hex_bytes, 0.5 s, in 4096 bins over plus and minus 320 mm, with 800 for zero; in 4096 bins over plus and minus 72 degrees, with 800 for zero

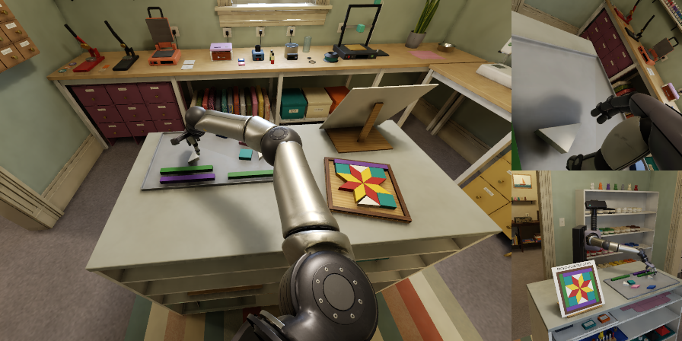R -238 499 586, 0 100 0, -55 0 83, 56, tips 13 5 104, 20 73 105, 5 73 106, -9 34 55. Base. Head -50 47. Camera 556, 0 73 68, 100 0 0

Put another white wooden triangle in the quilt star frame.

8078048AB80080080071C7FE8338018007CF8008007CC7FF800800800800800800800800
